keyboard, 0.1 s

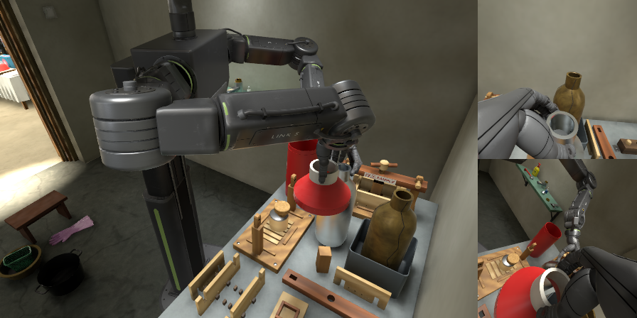R 161 356 479, 0 100 0, 26 0 97, 51, tips 13 7 105, 18 71 105, 3 72 105, -11 66 102, -24 68 92. L 271 486 643, -21 69 -69, -96 0 29, 41, tips 13 -13 104, 18 -66 105, 3 -67 106, -11 -66 102, -23 -65 92. Base. Camera 769, -3 56 83, 100 5 0

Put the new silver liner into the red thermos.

R> x15 L> x16 thumb -1 3 0 index 0 -3 0 middle 0 -4 0 ring 0 1 0 little 0 -2 0
